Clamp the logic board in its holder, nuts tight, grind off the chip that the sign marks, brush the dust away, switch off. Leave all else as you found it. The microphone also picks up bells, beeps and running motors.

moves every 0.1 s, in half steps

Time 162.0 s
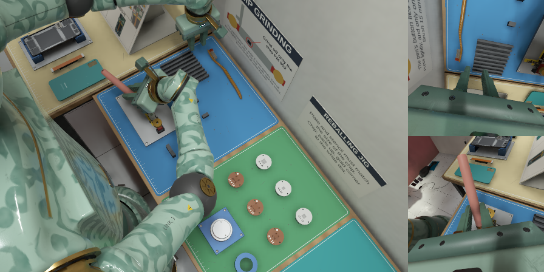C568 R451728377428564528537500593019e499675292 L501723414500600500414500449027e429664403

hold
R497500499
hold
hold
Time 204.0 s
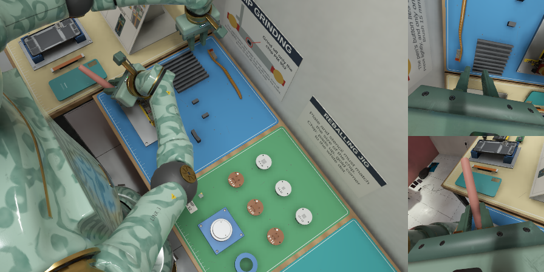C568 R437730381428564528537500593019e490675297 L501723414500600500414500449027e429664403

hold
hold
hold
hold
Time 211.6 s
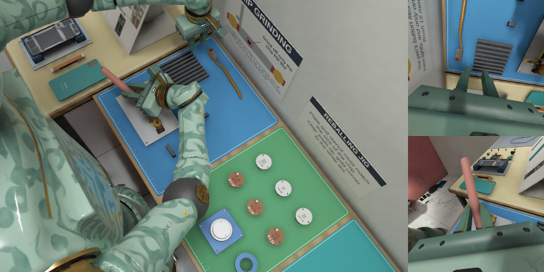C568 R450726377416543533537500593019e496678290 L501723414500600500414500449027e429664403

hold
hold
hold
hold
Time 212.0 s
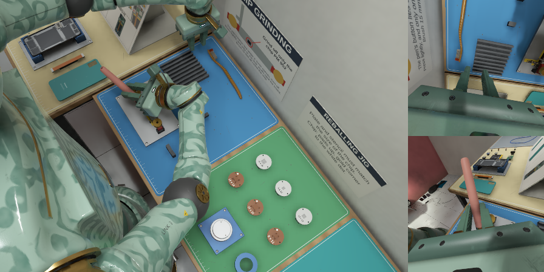C568 R450726377416543533537500593019e496678290 L501723414500600500414500449027e429664403

hold
hold
hold
hold
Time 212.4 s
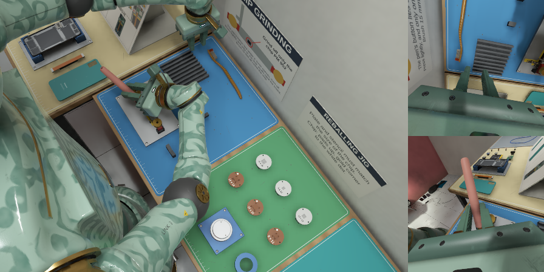C568 R450726377416543533537500593019e496678290 L501723414500600500414500449027e429664403

hold
hold
hold
hold
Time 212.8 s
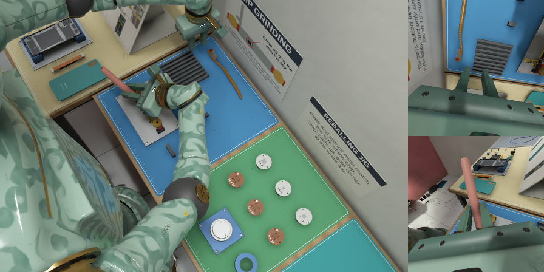C568 R450726377416543533537500593019e496678290 L501723414500600500414500449027e429664403

hold
hold
hold
hold
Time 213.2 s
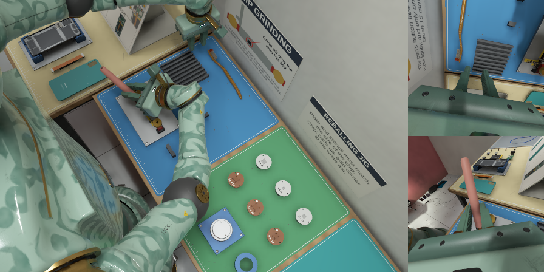C568 R450726377416543533537500593019e496678290 L501723414500600500414500449027e429664403

hold
hold
hold
hold
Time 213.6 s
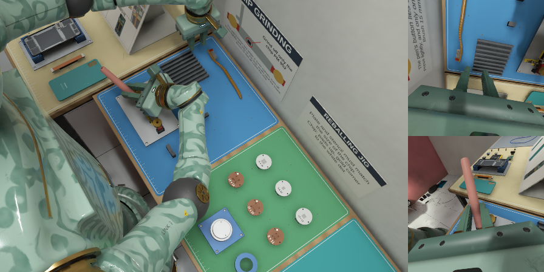C568 R450726377416543533537500593019e496678290 L501723414500600500414500449027e429664403

R500502500
R501506502
R501510502
R503510501
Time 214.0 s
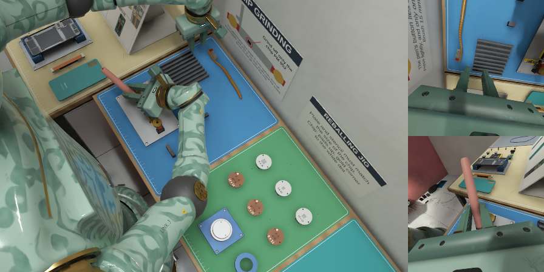C568 R450728378416543533537500593019e495678291 L501723414500600500414500449027e429664403

hold
R500500500
hold
hold
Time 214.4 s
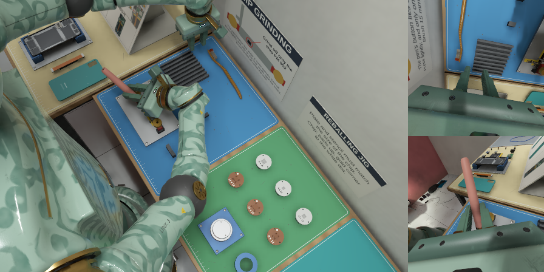C568 R450728378416543533537500593019e494678292 L501723414500600500414500449027e429664403

hold
hold
hold
hold
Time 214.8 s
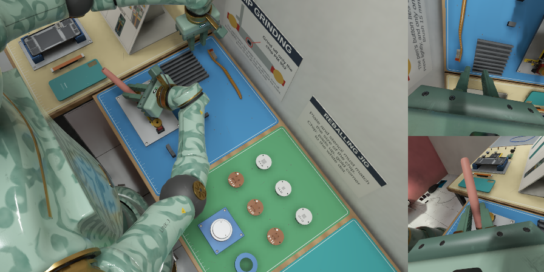C568 R450728378416543533537500593019e494678292 L501723414500600500414500449027e429664403

R498500501
hold
hold
R500502500
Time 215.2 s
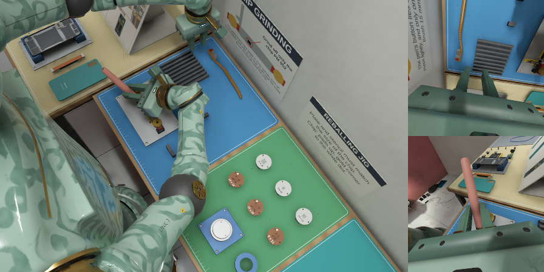C568 R450728378416543533537500593019e494678292 L501723414500600500414500449027e429664403

hold
hold
R500500500
hold
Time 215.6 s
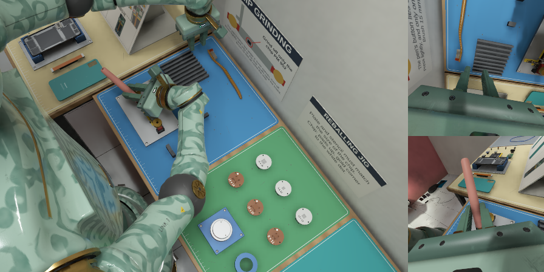C568 R450728378416544533537500593019e494678292 L501723414500600500414500449027e429664403

hold
R499500498
R496500497
hold
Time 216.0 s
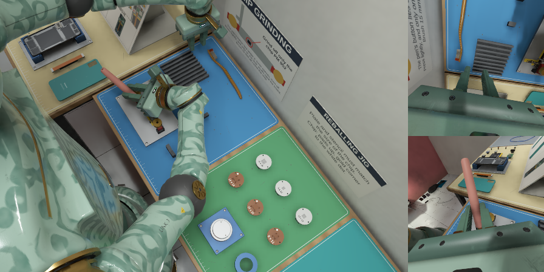C568 R450728378416544533537500593019e494678292 L501723414500600500414500449027e429664403

hold
R497500499500500500500
hold
hold
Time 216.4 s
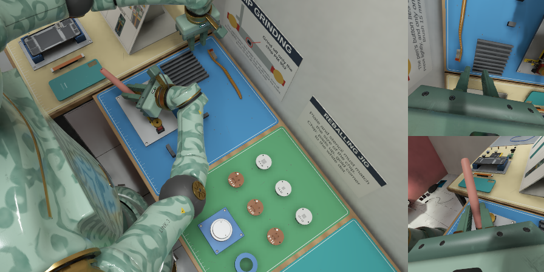C568 R450728378417544533537500593019e494678292 L501723414500600500414500449027e429664403

hold
hold
hold
R499498498
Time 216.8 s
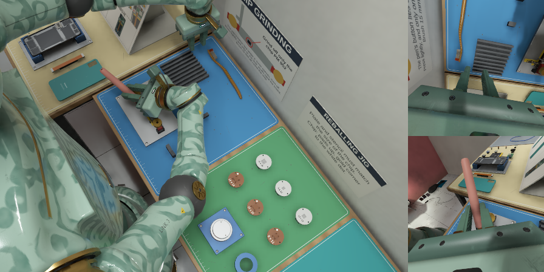C568 R450728378417544533537500593019e494678292 L501723414500600500414500449027e429664403

R496498497
hold
R496500497
hold
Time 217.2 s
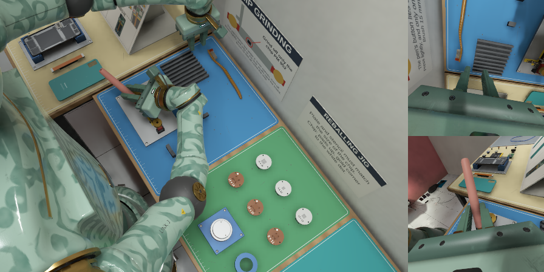C568 R449728377416544533537500593019e494678291 L501723414500600500414500449027e429664403

hold
R498502501
hold
hold
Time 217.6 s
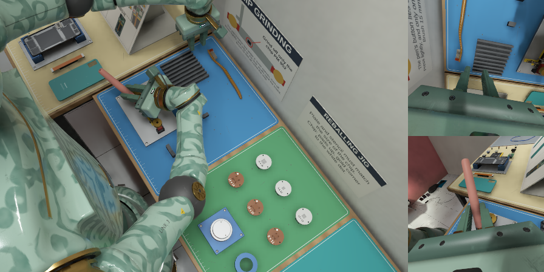C568 R449728378417544533537500593019e494678291 L501723414500600500414500449027e429664403

hold
hold
R500498500
hold
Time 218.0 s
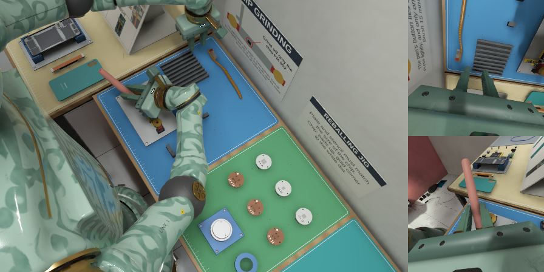C568 R449728378417544533537500593019e494678291 L501723414500600500414500449027e429664403

R499500498
hold
R501500497
R501502497
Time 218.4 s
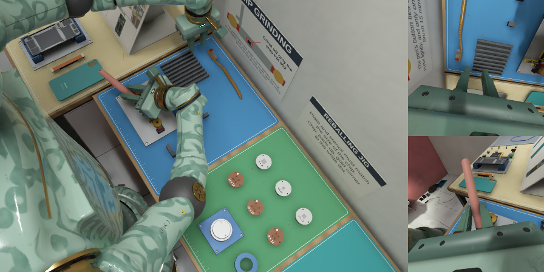C568 R449728377417544533537500593019e494678291 L501723414500600500414500449027e429664403

R501500497
hold
hold
hold
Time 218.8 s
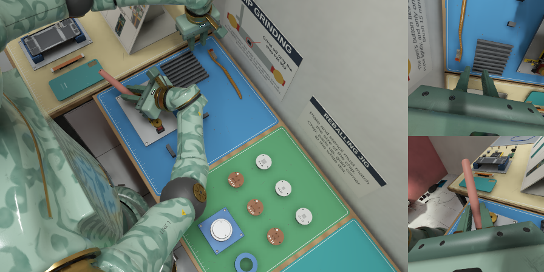C568 R449728377417544533537500593019e495679291 L501723414500600500414500449027e429664403

hold
R500500500
R501500497
hold
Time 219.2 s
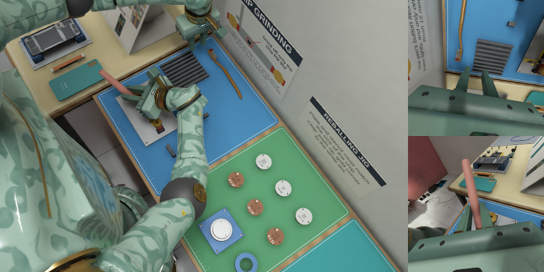C568 R449728377417544533537500593019e495679291 L501723414500600500414500449027e429664403

hold
hold
R500502500
hold
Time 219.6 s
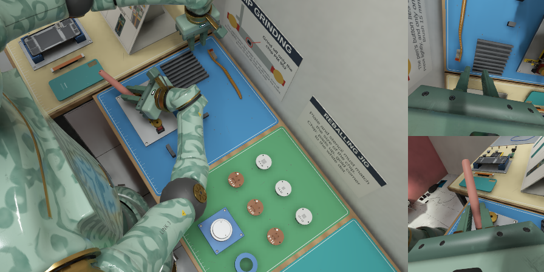C568 R449729377416544533537500593019e495679291 L501723414500600500414500449027e429664403

R503500501
hold
hold
hold
